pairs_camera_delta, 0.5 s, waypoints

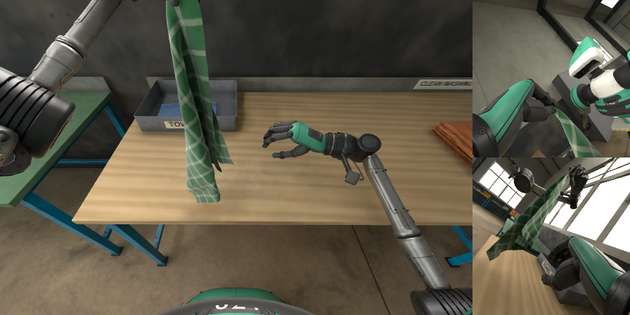R 102 -24 522, -70 28 65, -64 -65 -41, 32, tips 15 23 125, 21 70 125, 4 71 125, -12 71 122, -28 73 109. L -82 -216 248, 56 83 -4, -34 27 90, 0, tips 14 -47 124, 22 -51 126, 6 -49 125, -13 -47 122, -27 -49 109. Base. Head 0 45. Camera 569, 0 -67 -74

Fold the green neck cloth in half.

R: position x=+0 y=+0 z=+1 rotation rx=-0.1 ry=+0.0 rz=+0.0 grip=-1 thumb thumb_x=+0 thumb_y=+0 thumb_z=+0 index index_x=+0 index_y=+0 index_z=+0 middle middle_x=+0 middle_y=-1 middle_z=+1 ring ring_x=+0 ring_y=+0 ring_z=+0 little little_x=+0 little_y=+0 little_z=+0 | L: position x=+1 y=+0 z=+0 rotation rx=+0.0 ry=+0.0 rz=+0.1 thumb thumb_x=+6 thumb_y=-34 thumb_z=-21 index index_x=-4 index_y=+23 index_z=-11 middle middle_x=-1 middle_y=+9 middle_z=-5 ring ring_x=+0 ring_y=+0 ring_z=+0 little little_x=-1 little_y=-1 little_z=+1 | base forward=+0 left=+0 turn_left=+0.0
